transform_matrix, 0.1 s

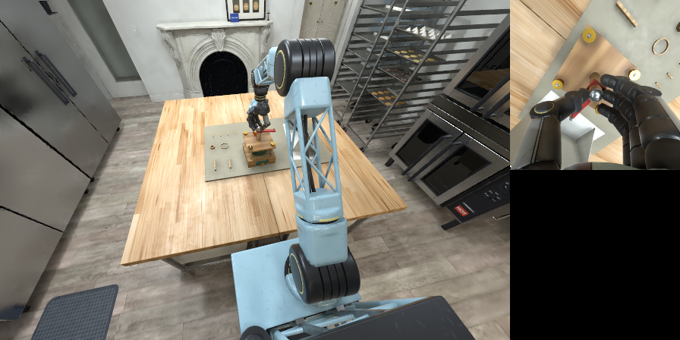R 843 -28 1164, 0 1 -100, 81 59 0, 21, tips 0 -22 175, 30 17 176, 0 23 178, -30 16 176. Base. Camera 15 186 1791, 62 -14 -77, -22 -98 0
matrix: -0.585 0.811 0.000 0.843 0.811 0.585 0.005 -0.028 0.004 0.003 -1.000 1.164; gripper: 0.021; thumb: 0.000 -0.022 0.175; index: 0.030 0.017 0.176; middle: 0.000 0.023 0.178; ring: -0.030 0.016 0.176
base: 0.000 0.000 0.000

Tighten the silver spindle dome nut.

matrix: -0.222 0.975 0.002 0.843 0.975 0.222 0.005 -0.025 0.004 0.003 -1.000 1.164; gripper: 0.007; thumb: 0.000 -0.013 0.172; index: 0.030 0.018 0.176; middle: 0.000 0.015 0.176; ring: -0.030 0.015 0.176
